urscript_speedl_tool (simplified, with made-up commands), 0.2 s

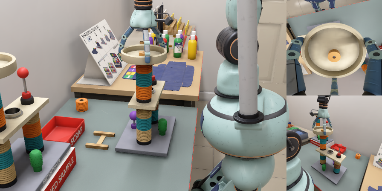R 0 324 1107, 0 100 0, -78 0 -63, 142, tips 0 -86 144, 73 42 145, -74 43 144. Base. Camera 706, 0 40 92, 100 0 0

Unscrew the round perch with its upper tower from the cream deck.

speedl(in_tool([-0.003, -0.002, 0.000, 0.04, 0.01, -2.04]), a=5)
rq_move(4)
set_thumb([0.000, 0.000, 0.000])
set_index([0.000, 0.000, 0.000])
set_middle([-0.004, -0.008, -0.002])
set_base([0.000, 0.000, 0.00])
